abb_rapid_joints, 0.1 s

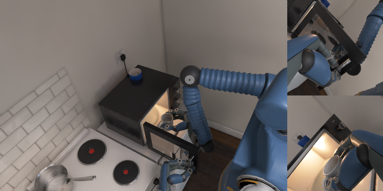R joints 100 -15 24 121 48 110 83, 603 -134 992, 95 22 -20, 22 -98 0, 70, tips 26 25 198, 37 120 200, 7 121 199, -22 120 193. L joints 101 53 23 122 -130 41 85, 337 93 1003, -54 -81 -22, -83 55 0, 0, tips 27 -61 197, 38 -83 199, 7 -89 198, -22 -89 193. Torso joints 360. Camera 89 637 2138, 47 -54 -70, -82 -55 -13
T_ROB_R: MoveAbsJ [100.0,-14.8,24.5,120.9,47.6,110.4,82.6], vmax, fine, tool0;
T_ROB_R: g_MoveTo 69.9;
T_ROB_R: Set_thumb [26.2,24.7,197.8];
T_ROB_R: Set_index [36.7,120.3,199.5];
T_ROB_R: Set_middle [7.1,120.7,199.3];
T_ROB_R: Set_ring [-22.1,120.0,193.2];
T_ROB_L: MoveAbsJ [101.0,52.7,22.6,122.3,-129.8,41.1,85.3], vmax, fine, tool0;
T_ROB_L: g_MoveTo 0.0;
T_ROB_L: Set_thumb [27.2,-61.2,197.3];
T_ROB_L: Set_index [37.8,-83.3,199.4];
T_ROB_L: Set_middle [7.3,-88.7,198.4];
T_ROB_L: Set_ring [-21.8,-88.8,193.0];
Set_torso [359.9];

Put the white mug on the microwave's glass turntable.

T_ROB_R: MoveAbsJ [101.3,-14.1,23.8,118.1,46.1,106.9,80.0], vmax, fine, tool0;
T_ROB_R: g_MoveTo 55.1;
T_ROB_R: Set_thumb [28.4,60.8,190.8];
T_ROB_R: Set_index [36.7,98.9,195.6];
T_ROB_R: Set_middle [7.0,110.5,197.2];
T_ROB_R: Set_ring [-21.7,116.6,192.8];
T_ROB_L: MoveAbsJ [100.7,52.7,22.7,122.5,-129.7,41.5,85.6], vmax, fine, tool0;
T_ROB_L: Set_thumb [33.9,-92.2,185.2];
T_ROB_L: Set_index [35.8,-62.6,190.2];
T_ROB_L: Set_middle [8.1,-79.9,195.1];
T_ROB_L: Set_ring [-22.0,-84.8,191.8];
